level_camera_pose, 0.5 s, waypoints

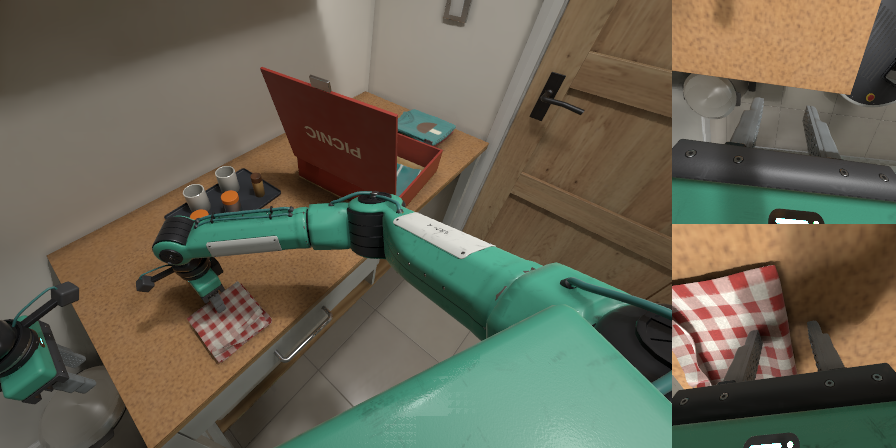R -286 668 360, 5 100 -5, -70 7 71, 50. L -421 549 162, 9 99 8, 70 0 -72, 44. Base. Head -24 48. Camera 682, 0 75 67, 100 0 0
R429667340505600495430507571050 L395637290509599508570500428044 B500500500 E500500

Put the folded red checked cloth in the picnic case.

R429668339506600494431508572044 L395638291509599508570499428044 E500501
